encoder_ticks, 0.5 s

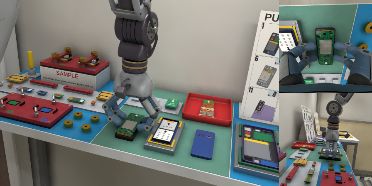R joints 11 28 122 0 30 -101, 754 -89 11, 0 0 -100, 0 100 0, 41, tips 19 -29 130, 18 28 131, -18 28 131, -18 -29 131. Torso joints 336. Camera 141 -288 391, 87 26 -41, 31 -95 6
2174,2372,3436,2045,2387,898,41,19,-29,130,18,28,131,-18,28,131,-18,-29,131,336

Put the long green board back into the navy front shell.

2174,2372,3436,2045,2386,898,20,19,-22,130,18,23,131,-18,23,131,-18,-24,131,336
